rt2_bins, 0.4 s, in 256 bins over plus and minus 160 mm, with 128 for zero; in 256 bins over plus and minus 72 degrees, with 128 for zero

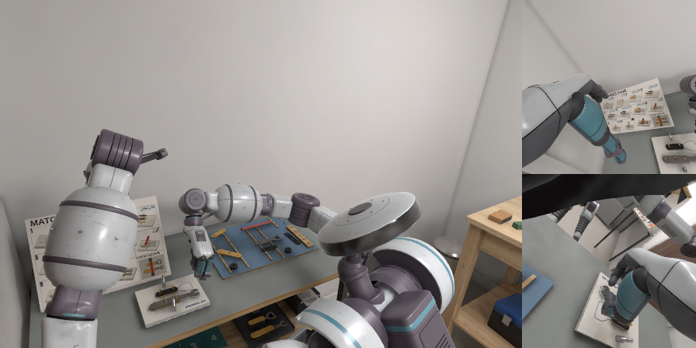R 657 153 80, 6 22 -97, -96 29 1, 5, tips 24 40 134, 27 77 135, 9 54 93. L 659 397 449, 24 -8 -97, -97 -4 -24, 119, tips 22 14 152, 30 -130 154, 6 -130 154. Base. Camera -164 690 884, 64 -65 -40, -70 -71 3

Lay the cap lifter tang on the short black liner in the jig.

0 136 53 129 123 130 128 244 128 128 128 128 128 128 128 128 128 128 128 128 128 128 128 0 128 128 128 128 128 128 128 128 128 128 128 128
